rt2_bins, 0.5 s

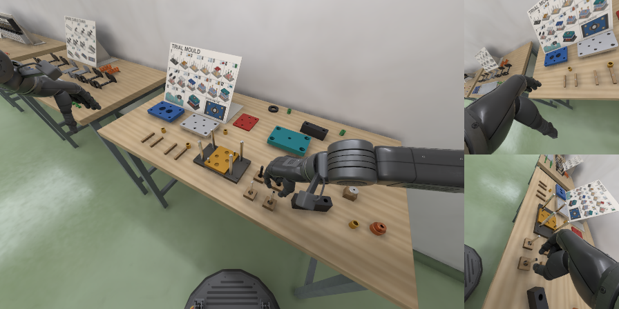R 343 -123 101, 0 0 -100, 72 70 0, 12, tips 15 27 125, 15 66 125, 6 43 74, -10 40 66, -22 39 59. L 517 440 224, 0 0 -100, -100 -1 0, 96, tips 15 12 123, 21 -106 124, 4 -106 125, -13 -107 122, -28 -104 102. Base. Head 0 46. Camera 90 1 528, 67 0 -74, 0 -100 0

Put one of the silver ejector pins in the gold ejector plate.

0 129 128 110 128 128 128 222 128 128 128 128 128 128 128 128 128 128 128 128 128 128 128 128 128 128 128 128 128 0 128 128 128 128 128 128 128 128 128 128 128 128 128 128 128 128 128 128 128 128
